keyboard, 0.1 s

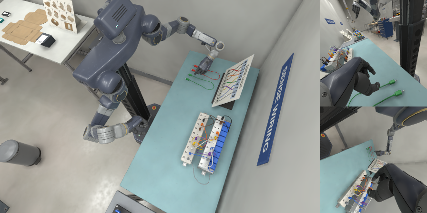R -184 874 298, 55 82 -16, 27 0 96, 14, tips 15 26 124, 15 68 125, 6 43 74, -10 40 66, -22 39 59. L 149 1102 816, -41 91 2, 49 20 85, 15, tips 14 -26 124, 15 -68 126, 6 -44 74, -10 -40 66, -21 -39 59. Base. Camera 1222, -11 89 44, 99 12 0

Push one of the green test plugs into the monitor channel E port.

R> x1 L> a5 f16 s1 i4 e1 j2
